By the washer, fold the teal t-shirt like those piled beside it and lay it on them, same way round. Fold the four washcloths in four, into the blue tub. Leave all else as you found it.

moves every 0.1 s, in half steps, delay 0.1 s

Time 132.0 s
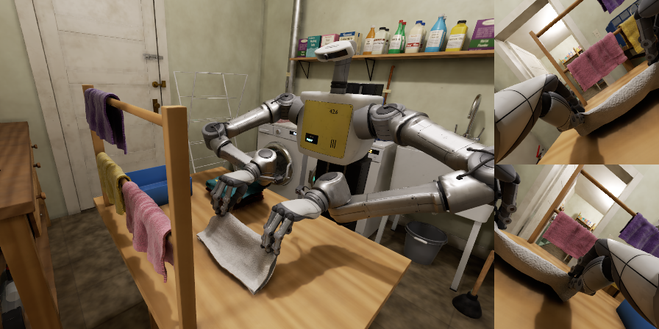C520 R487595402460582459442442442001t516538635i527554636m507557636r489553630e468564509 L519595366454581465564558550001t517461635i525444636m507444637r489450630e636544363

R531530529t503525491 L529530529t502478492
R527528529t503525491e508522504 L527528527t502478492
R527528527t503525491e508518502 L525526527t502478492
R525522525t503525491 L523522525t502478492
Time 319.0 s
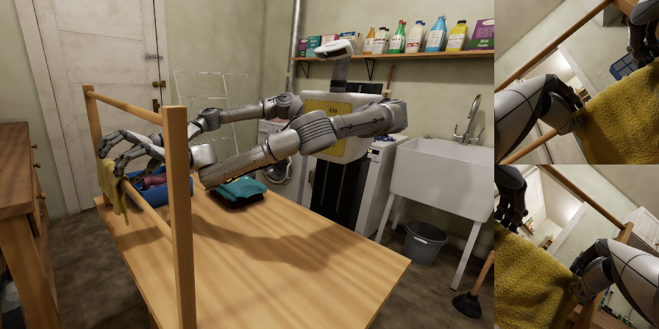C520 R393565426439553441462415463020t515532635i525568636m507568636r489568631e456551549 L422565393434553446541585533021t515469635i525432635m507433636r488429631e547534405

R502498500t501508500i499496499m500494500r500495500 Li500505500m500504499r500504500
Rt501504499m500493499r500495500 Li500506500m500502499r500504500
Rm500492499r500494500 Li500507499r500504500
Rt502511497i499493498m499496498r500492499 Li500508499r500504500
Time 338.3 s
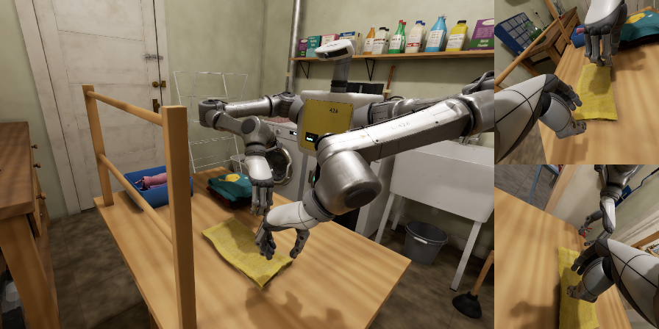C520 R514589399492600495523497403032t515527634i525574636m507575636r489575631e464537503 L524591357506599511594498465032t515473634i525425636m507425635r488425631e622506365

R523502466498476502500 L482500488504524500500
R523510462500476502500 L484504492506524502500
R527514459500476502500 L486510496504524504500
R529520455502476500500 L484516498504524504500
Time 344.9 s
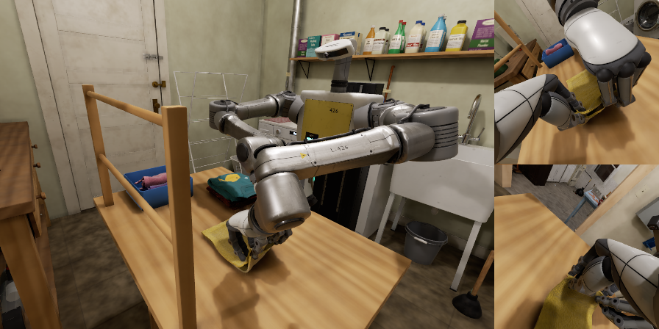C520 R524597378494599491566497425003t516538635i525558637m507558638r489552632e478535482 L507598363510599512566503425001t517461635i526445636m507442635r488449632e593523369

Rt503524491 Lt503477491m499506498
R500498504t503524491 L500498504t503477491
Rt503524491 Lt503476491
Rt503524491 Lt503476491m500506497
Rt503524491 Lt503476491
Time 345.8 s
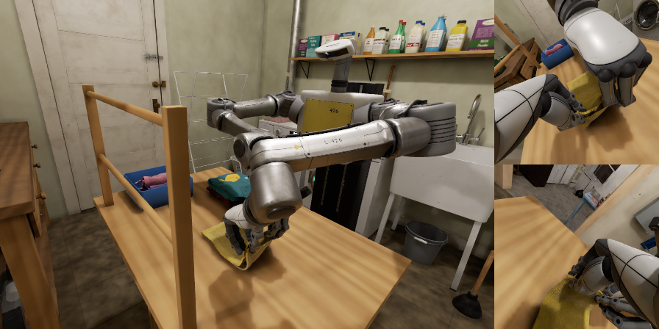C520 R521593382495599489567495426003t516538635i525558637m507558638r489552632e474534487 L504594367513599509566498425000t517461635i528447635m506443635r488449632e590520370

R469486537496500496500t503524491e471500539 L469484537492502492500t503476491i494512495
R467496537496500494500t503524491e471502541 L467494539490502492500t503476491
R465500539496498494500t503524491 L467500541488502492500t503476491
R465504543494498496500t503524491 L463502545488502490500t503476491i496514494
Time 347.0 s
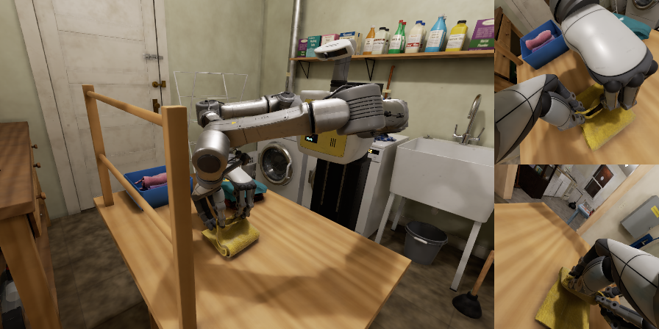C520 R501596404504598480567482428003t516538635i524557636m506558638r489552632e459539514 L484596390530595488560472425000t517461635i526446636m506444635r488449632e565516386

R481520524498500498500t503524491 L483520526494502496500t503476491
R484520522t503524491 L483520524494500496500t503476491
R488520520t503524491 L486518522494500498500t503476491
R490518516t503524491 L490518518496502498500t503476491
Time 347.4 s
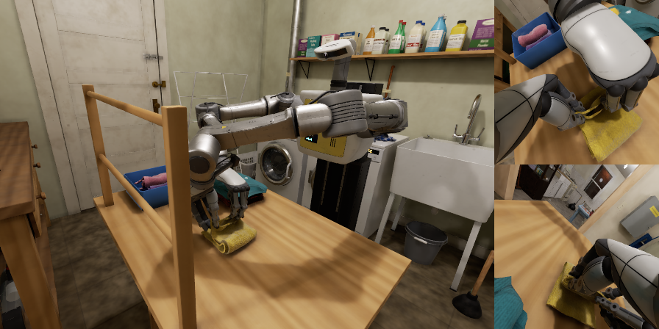C520 R497601409506598479567480428003t516538635i524557636m506558638r489552631e458542521 L479601395533593484558466426000t517461635i526446636m506444635r488449632e558520393

R492518514498500500500t503524491 L492518516496502498500t503476491e473518527
R492516512498500498500t503524491 L492516514496500498500t503476491e473516527
R496510510t503524491 L496510512498500498500t503476491
R500504506t503524491 Lt503476491
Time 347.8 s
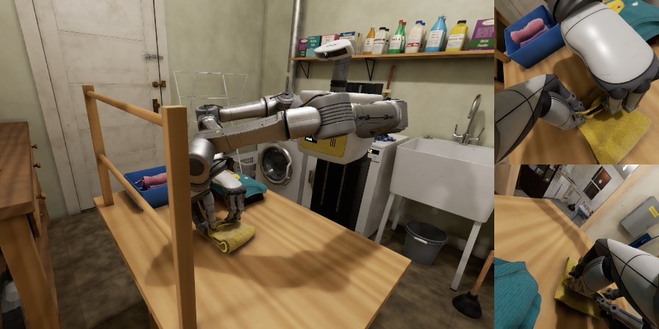C520 R495604411506597477566479428003t516538635i524557636m506558638r489551631e458544524 L477605398535592482557464426000t517461635i526446636m506444635r488449632e554521396

Rt503524491 Lt503476491
Rt503524491 Lt503476491
Rt503524491 Lt503476491
Rt503524491 Lt503476491
Rt503524491 Lt503476491
Rt503524491 L504498498t503476491
Rt503524491 L506498496t503476491
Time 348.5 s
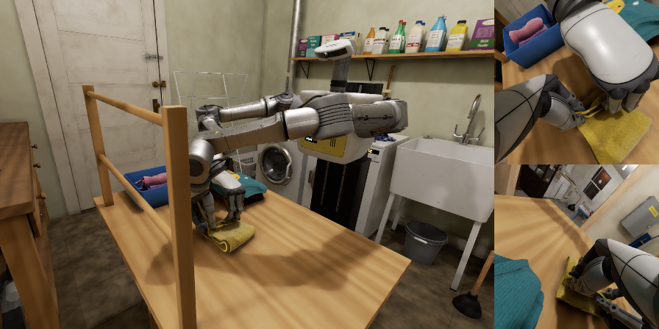C520 R495605412506597478566479428003t516538635i524557636m506558638r489551631e457545524 L477605398535592482557463426000t517461635i526446636m506444635r488449632e554522397

Rt503524491 Lt503476491
Rt503524491 Lt503476491
Rt503524491 Lt503476491
Rt503524491 Lt503476491i495513494
R502498500502500502500t502518494i499490497m500494496r500505501 L502498500502500502500t502482494i497508497m500501499r500496500
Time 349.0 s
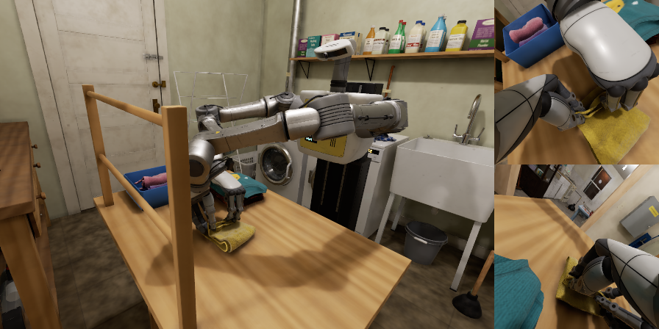C520 R495605412506597478566479428003t516538635i524557636m506558638r489551631e457545524 L478605398535592482557463426000t517461635i526446636m506444635r488449632e554522397

R500498500t500502498i501505500m500506498r500515501 L502496500506500506500t500498497i500491501m500491500r500486501
R500496502504502504500t498489499i500517499m500514499r500526502 L502496500508498508500t498511499i500482500m500483500r500480501
R498496504504502504500t498487499i500519500m500517498r500518500 L502496502508498506500t498515499i499480500m500483500r500479501
R496496504504500504500t498486500i499519498m500516499r500508498 L500496502508498506500t498515501i499483499r500488499
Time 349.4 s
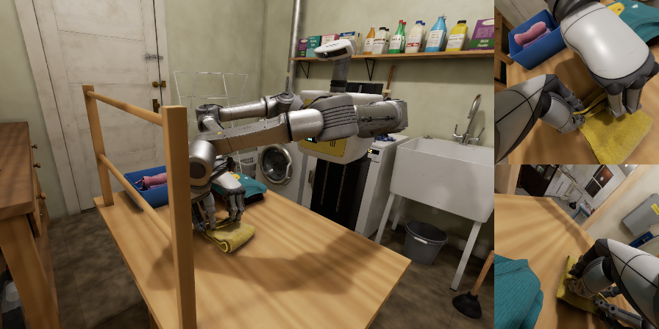C520 R494605412504598480566482427023t515530634i525569637m507570636r489574633e457543524 L477605398532594487559469425022t515468634i525432637m506429635r488429633e556523394

R496496506504500504500t499494500i500509498m500507499r500504498 L500494502508498508500t499506500i499492498
R494496506504500504500i500502499 L498494504508498508500i500498499
R494496506504502504500t500501500m500499500r500503500 L498496506508498508500
R492496510506502506500i500499500 L496498508510498510500
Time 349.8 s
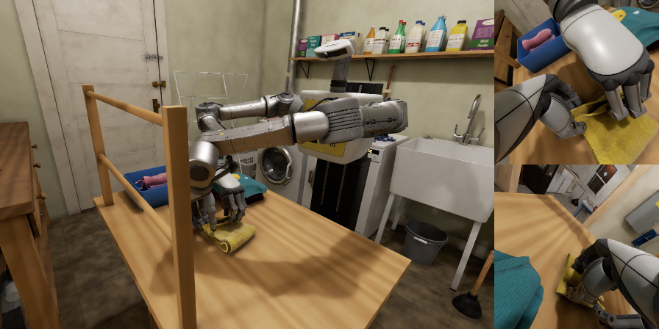C520 R492604413502598483567486427038t514524634i525578635m507578635r489577631e457542524 L476604399527596492561476425034t514474634i525424635m507424635r488424631e558523392

R488498514508500508500i500499500 L492498512514498512500
R484498516508500508500e498480500 L488498516514498512500
R482496516508502506500 L486496518514496512500
R484496516508502506500 L486496516514496512500
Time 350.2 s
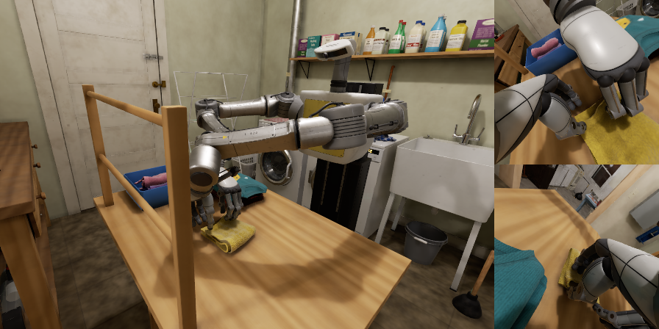C520 R489604416497599488567493426036t514525634i525577635m507577635r489577631e457539524 L473604402519598501564488424034t514474634i525424635m507424635r488424631e560526390

R488496514508500506500 L488496514514498512500e496518502
R494490508506500506500 L492494508512498510500e498516502
R498484504 L494486506508498508500
R500470502502500502500 L496474502506498506500
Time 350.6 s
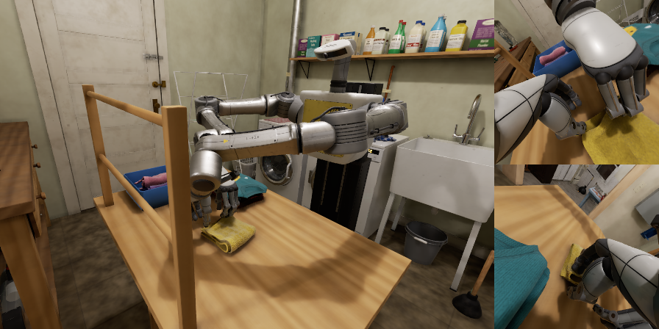C520 R486603419493599492566499425036t514525634i525577635m507577635r489577631e456535524 L470604404512599511566500425034t514474634i525424635m507424635r488424631e561528389

R500458500 L496464502506498506500
R500458500 L496456500506498506500
R500468500 L498456500504498504500
R502478498502500500500 L502458496502492504500e508476494
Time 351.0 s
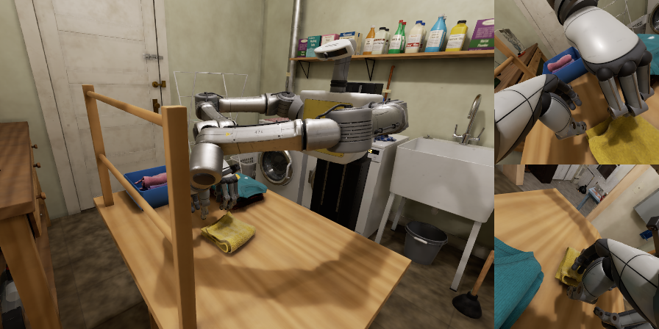C520 R485595419492599493566500425036t514525634i525577635m507577635r489577631e456531525 L468596404507599515567506426034t514474634i525424635m507424635r488424631e562527387

R502488496504500500500 L506460494498484504500
R504494494506500500500 L512460490496480504500
R508494492506500500500 L516460486496478502500
R510496490506500502500 L520462480498480502500
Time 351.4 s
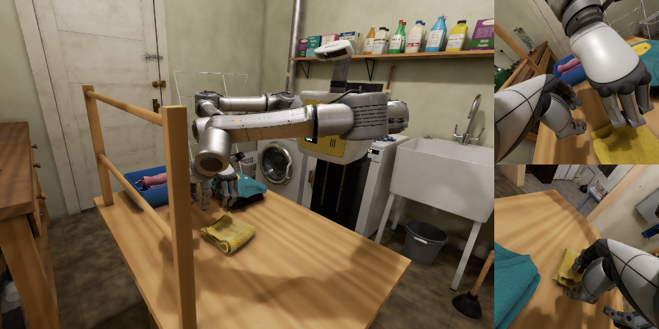C520 R485593418492600496566502425036t514525634i525577635m507577635r489577631e457529523 L469588402503599514575507434034t514474634i525424635m507424635r488424631e567519384

R510496488504502502500 L523460476498480504500
R512496484504502500500 L527460471496480504500
R516496482506500500500 L533460469496480502500e538452487
R516496482 L537460465496480502500
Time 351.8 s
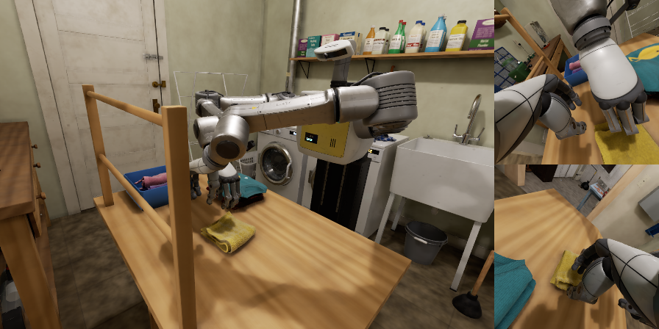C520 R488593415492600500566505425036t514525634i525577635m507577635r489577631e458529518 L473580397499599511584507446034t514474634i525424635m507424635r488424631e577509379

R516496480504500502500 L539460459496480502500
R520496478506500502500 L543460455496480502500
R521496474e517494458 L547460451496480502500e552458491
R523498474504500500500 L549458449496480504500e552456495
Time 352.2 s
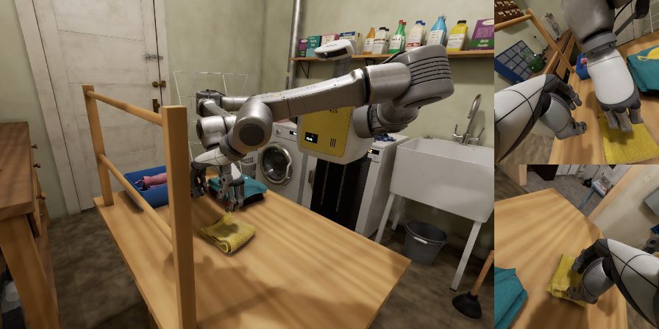C520 R491592409491600504566509425036t514525634i525577635m507577635r489577631e461527510 L483571386496600508592507461034t514474634i525424635m507424635r488424631e591495376

R525498473504500500500 L551458447496480502500e554462495
R527498473504500500500 L557458441496480502500e556466495
R527498471504500502500 L559458437496480502500
R527496469506500502500 L563458435496480502500
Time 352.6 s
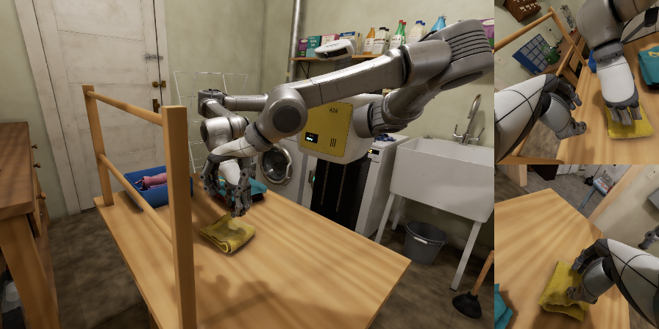C520 R496592404491599508566511426036t514525634i525577635m507577635r489577631e464527503 L493563374492600505596509473034t514474634i525424635m507424635r488424631e601488375

R529496467 L563460435496480502500
R520498478502502500500 L545470455496486500500e536484501
Le506494502
hold
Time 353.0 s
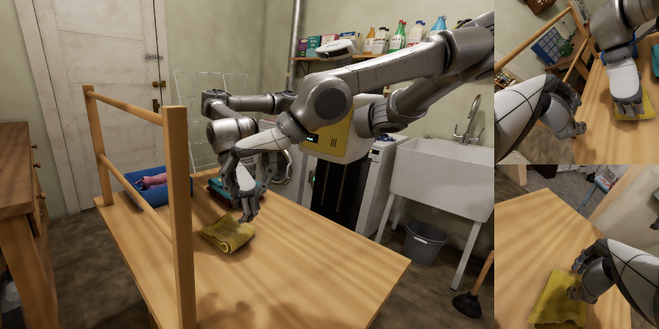C520 R501592398491599511565514426036t514525634i525577635m507577635r489577631e468527495 L504556362491600502598510485034t514474634i525424635m507424635r488424631e614482374

L496500506
L500498502500500500500
hold
R504498500
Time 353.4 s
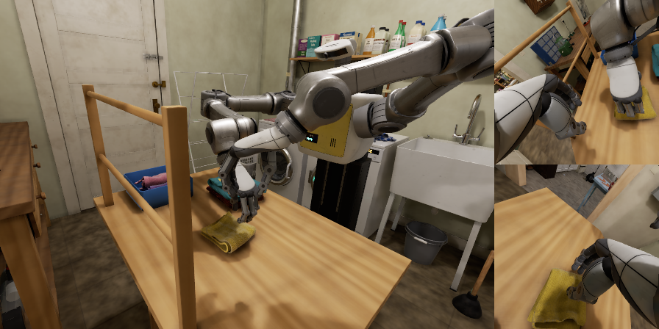C520 R500592398491599510565514426036t514525634i525577635m507577635r489577631e468526495 L503556362491600502598509485034t514474634i525424635m507424635r488424631e614482375

R504498500
R502498500
hold
hold
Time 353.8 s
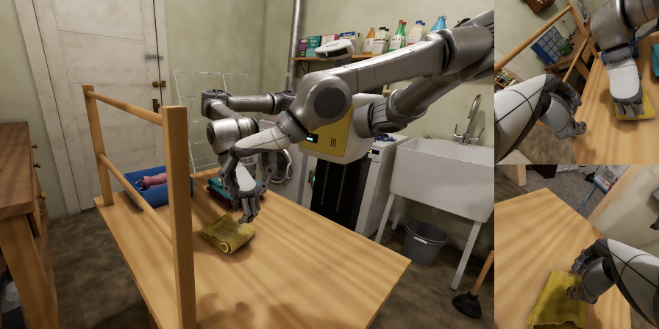C520 R501592398491599510565514426036t514525634i525577635m507577635r489577631e468527494 L503556362491600502598509485034t514474634i525424635m507424635r488424631e614482375

R500504496502494502500
R500512488502490502500
R502518482502486502500
R500522482504484504500
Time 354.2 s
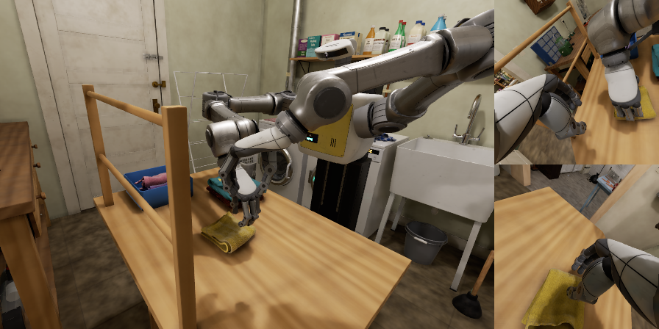C520 R501595395489599511570516430036t514525634i525577635m507577635r489577631e471529490 L503556362491600502598509485034t514474634i525424635m507424635r488424631e614482375

R500526484504484504500
R500530488502482506500
R502532494502484504500
R502530498502490504500
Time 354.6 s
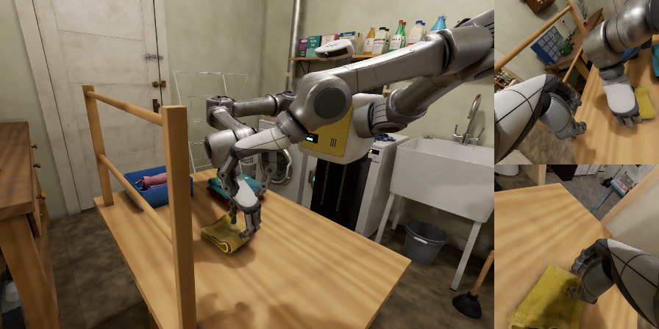C520 R500601392485598512578520440036t514525634i525577635m507577635r489577631e476533484 L503556362491600502598509485034t514474634i525424635m507424635r488424631e614482375

R500530502
R500528504500498502500e508514492
R500524504
R502518502
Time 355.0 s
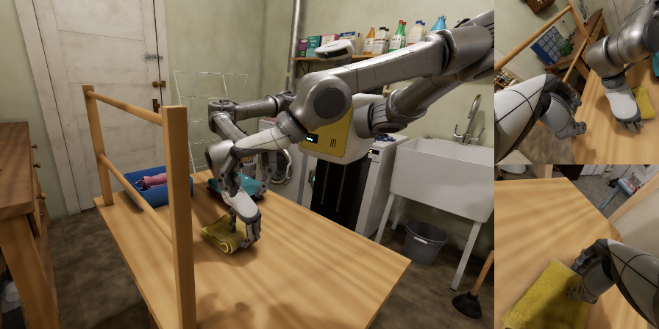C520 R500607392483598513579521442036t514525634i525577635m507577635r489577631e477535483 L503557362491600502598509485034t514474634i525424635m507424635r488424631e614482375

R502510502
hold
R500500504
hold
Rt500502500i500499500m500499500r500499500
R498500504502500502500t501505500i500496500m500495500r500495500
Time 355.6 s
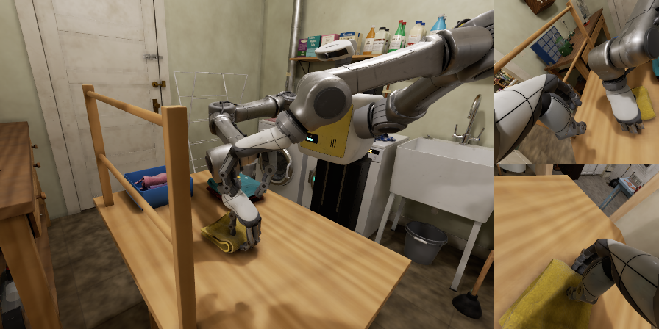C520 R500609392483598513579521442036t514524634i525577635m507577635r489577631e477537483 L503556362491600502598509485034t514474634i525424635m507424635r488424631e614482375

R498500504504500504500
R498500504504500506500i500496500m500495500r500495500
R496500506504500506500t501505500i500495500m500495500r500495500
R496500506504500506500t501505500m500495500
